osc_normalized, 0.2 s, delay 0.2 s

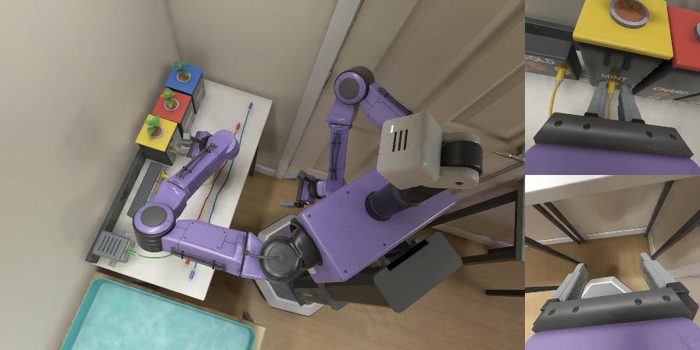R 264 27 818, 47 48 -74, 72 -70 0, 94. L 551 284 928, 56 49 -67, 66 -75 0, 25. Base. Camera 70 362 1967, 24 -24 -94, -52 -85 8

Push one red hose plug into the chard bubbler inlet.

[0.000, 0.000, 0.000, 0.000, 0.000, 0.000, -1.00, -0.014, -0.011, 0.017, 0.000, 0.000, 0.000, 0.48, 0.000, 0.000, 0.000]
